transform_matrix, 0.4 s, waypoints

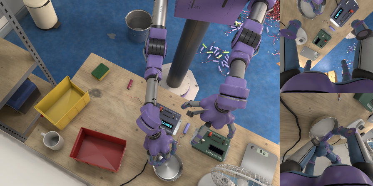R 878 -121 102, 36 42 -83, 57 60 56, 0, tips 0 18 151, 45 -2 182, 0 -24 111, -36 -2 180. L 737 6 325, 0 0 -100, -44 -90 0, 195, tips 0 110 179, 110 0 179, 0 -110 179, -110 0 179. Camera 1073 -272 1261, -40 -1 -91, -15 99 5
right matrix: -0.733 0.574 0.364 0.878 0.680 0.602 0.419 -0.121 0.021 0.555 -0.831 0.102; gripper: 0.000; thumb: 0.000 0.018 0.151; index: 0.045 -0.002 0.182; middle: 0.000 -0.024 0.111; ring: -0.036 -0.002 0.180
left matrix: 0.896 -0.443 0.000 0.737 -0.443 -0.896 0.001 0.006 0.000 -0.001 -1.000 0.325; gripper: 0.195; thumb: 0.000 0.110 0.179; index: 0.110 0.000 0.179; middle: 0.000 -0.110 0.179; ring: -0.110 0.000 0.179

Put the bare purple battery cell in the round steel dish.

right matrix: -0.724 0.571 0.388 0.896 0.690 0.608 0.393 -0.099 -0.011 0.552 -0.834 0.061; thumb: 0.000 0.023 0.145; index: 0.042 -0.002 0.181; middle: 0.000 -0.026 0.114; ring: -0.033 -0.002 0.179
left matrix: 0.896 -0.444 0.000 0.738 -0.444 -0.896 0.000 0.006 0.000 -0.001 -1.000 0.325
